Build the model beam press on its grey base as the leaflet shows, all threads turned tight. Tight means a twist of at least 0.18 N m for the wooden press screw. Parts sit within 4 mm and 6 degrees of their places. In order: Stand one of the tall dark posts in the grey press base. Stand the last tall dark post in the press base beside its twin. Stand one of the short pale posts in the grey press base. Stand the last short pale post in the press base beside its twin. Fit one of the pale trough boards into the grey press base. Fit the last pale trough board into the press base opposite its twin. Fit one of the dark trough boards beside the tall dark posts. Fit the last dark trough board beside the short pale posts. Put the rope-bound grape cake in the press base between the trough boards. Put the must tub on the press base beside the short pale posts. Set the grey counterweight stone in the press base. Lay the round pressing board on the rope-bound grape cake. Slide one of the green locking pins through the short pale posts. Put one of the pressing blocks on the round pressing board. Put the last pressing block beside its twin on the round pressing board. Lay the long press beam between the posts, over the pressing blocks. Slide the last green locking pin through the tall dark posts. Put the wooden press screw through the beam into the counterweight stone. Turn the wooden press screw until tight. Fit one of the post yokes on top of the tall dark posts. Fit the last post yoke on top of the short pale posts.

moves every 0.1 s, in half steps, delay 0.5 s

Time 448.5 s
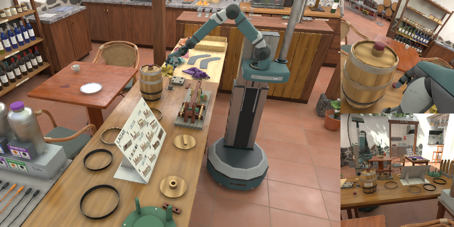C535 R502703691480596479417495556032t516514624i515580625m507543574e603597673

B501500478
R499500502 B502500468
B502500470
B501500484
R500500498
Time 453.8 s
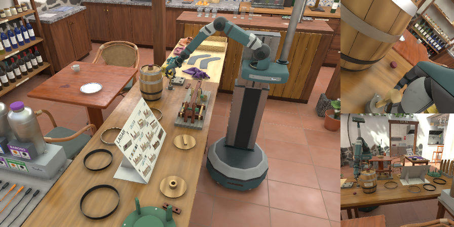C535 R502736714500600500407500536015t515526624i515567625m507543572e587620685

R531436483
R561440468500498500500m500500497
R580448460
R589454457
R589456455498498498500m500501498
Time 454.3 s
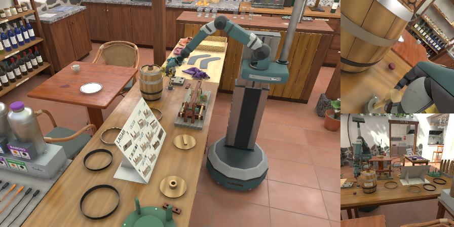C535 R503730714500600500407500536014t515526624i515567625m507544567e590614684

R589458455
R591458456500498498500
R593458456500498498500
R591456458500498498500
R589458459498498498500
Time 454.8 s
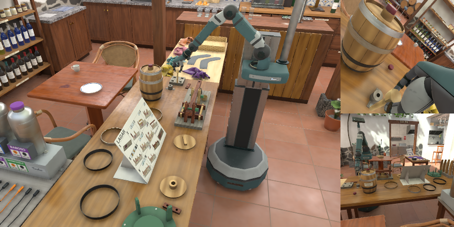C535 R521715704499600500406499535014t515526624i515567625m507544564e606594677

R582462464498498498500
R568470470
R546480480
hold
R502498498
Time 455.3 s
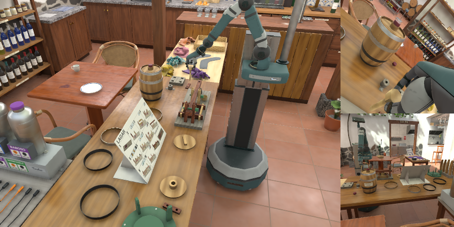C535 R546703693499600500406499533015t515526624i515567625m507545563e628580668

hold
hold
R502512498
R502526498
R502526500
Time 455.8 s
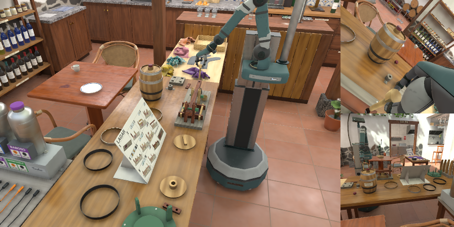C535 R559697687500600500405500532015t515526624i515567625m507545563e639576664

R502520500
R502510498502500502500
hold
R500500500
hold
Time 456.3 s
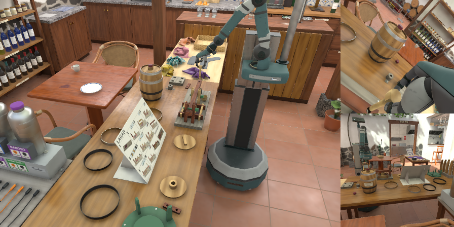C535 R559701687501600499405501532015t515526624i515567625m507545563e636577665

hold
hold
R500500500500500498500
R500504500
R500508500
R500510500
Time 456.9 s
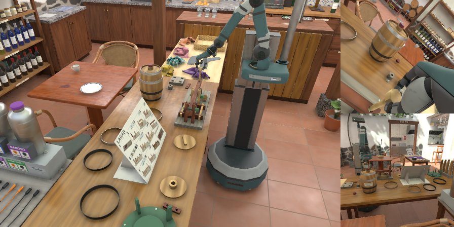C535 R559703687499600500405499532015t515526624i515567625m507545563e635577666

R500512500
R500512500
R500510500
R500510500
R500512500
R500512500
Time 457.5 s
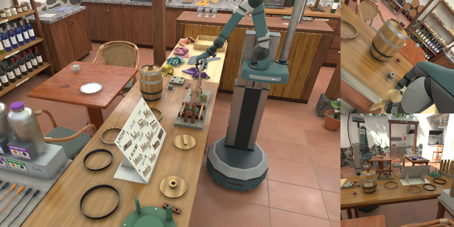C535 R559705687500600500405500532015t515526624i515567625m507545563e633578666

R500510500
R500510500
R500510500
R500510500
R502512498
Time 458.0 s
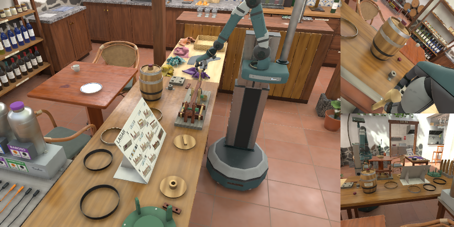C535 R559708687500600500405500532015t515526624i515567625m507545563e630579668

R502512498
R500510500
R500510500
R500512500
R500512500
